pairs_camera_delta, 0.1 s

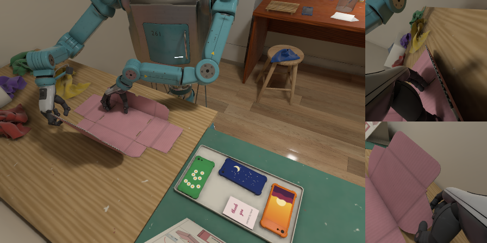R -454 -8 809, 24 65 72, -17 76 -63, 11, tips 18 29 106, 18 67 108, 6 44 71. L -292 -56 939, -3 85 53, 96 17 -22, 70, tips 13 -4 124, 20 -91 125, 4 -88 125. Base. Camera 664, -6 -66 -75

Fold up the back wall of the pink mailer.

R: position x=+1 y=+3 z=+2 rotation rx=+0.2 ry=+0.0 rz=-0.1 grip=+2 thumb thumb_x=+0 thumb_y=-1 thumb_z=+0 index index_x=+0 index_y=-1 index_z=-1 middle middle_x=+0 middle_y=+1 middle_z=+9 | L: position x=+5 y=+12 z=+9 rotation rx=+0.4 ry=+0.5 rz=-0.5 grip=-1 thumb thumb_x=+3 thumb_y=-1 thumb_z=+1 index index_x=+2 index_y=+1 index_z=+0 middle middle_x=+0 middle_y=+0 middle_z=+0 | base forward=+0 left=+0 turn_left=+0.0
